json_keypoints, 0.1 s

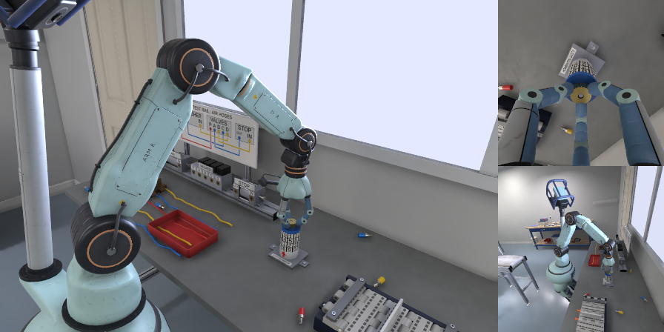R 436 -154 127, -1 0 -100, 100 -6 0, 23, tips 0 -20 146, 17 10 146, -16 10 146. Base. Camera -276 -576 655, 71 58 -40, 64 -77 2
{"arm": {"points": [437.1, -153.8, 247.4, 414.9, -152.9, 127.5, 458.1, -155.6, 127.3], "thumb": [0.0, -20.1, 145.7], "index": [16.9, 9.9, 146.0], "middle": [-16.5, 10.0, 145.7]}, "base": [0.0, 0.0, 0.000]}

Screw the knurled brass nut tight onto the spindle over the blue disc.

{"arm": {"points": [436.1, -152.3, 248.4, 423.3, -146.1, 128.4, 447.4, -160.9, 128.4], "thumb": [0.0, -5.7, 138.9], "index": [-2.9, -1.3, 134.3], "middle": [1.5, -1.1, 134.8]}, "base": [0.0, -0.1, 0.000]}
